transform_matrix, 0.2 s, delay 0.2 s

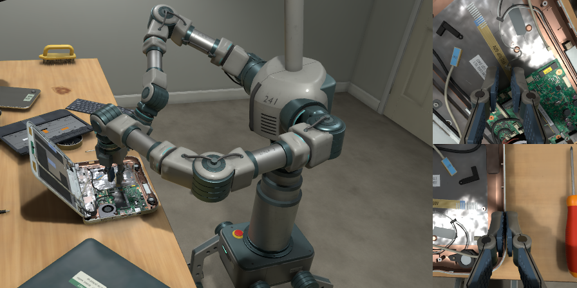R 547 -122 31, 51 7 -86, 6 -100 -4, 2. L 580 4 37, -12 -19 -97, -82 57 -1, 14. Base. Camera 742 1013 778, -36 -78 -51, -93 36 11
right matrix: 0.859 0.061 0.509 0.547 0.030 -0.997 0.069 -0.122 0.512 -0.044 -0.858 0.031; gripper: 0.002
left matrix: -0.555 -0.823 -0.121 0.580 -0.801 0.568 -0.189 0.004 0.224 -0.008 -0.975 0.037; gripper: 0.014
base: 0.000 0.000 0.000

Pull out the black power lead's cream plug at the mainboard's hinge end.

right matrix: 0.857 0.063 0.512 0.547 0.030 -0.997 0.074 -0.122 0.515 -0.048 -0.856 0.031; gripper: 0.000
left matrix: -0.764 -0.624 -0.162 0.593 -0.610 0.781 -0.134 0.016 0.210 -0.004 -0.978 0.044
